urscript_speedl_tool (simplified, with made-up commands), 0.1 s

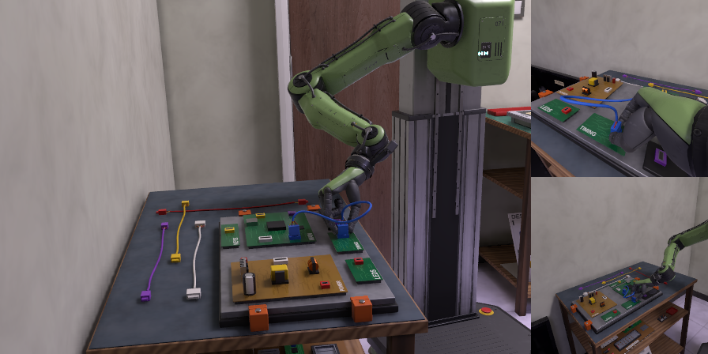R 140 439 1140, 2 85 -53, -96 -13 -25, 5, tips 19 34 123, 15 64 125, 6 45 63, -10 43 56. Base. Camera 1271, -1 27 96, 100 5 0

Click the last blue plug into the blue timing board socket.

speedl(in_tool([-0.001, 0.003, 0.001, 0.10, 0.04, -0.10]), a=5)
rq_move(255)
set_thumb([0.000, 0.000, 0.000])
set_index([0.000, 0.000, 0.000])
set_middle([0.000, 0.000, 0.000])
set_ring([0.000, 0.000, 0.000])
set_base([0.000, 0.000, 0.00])
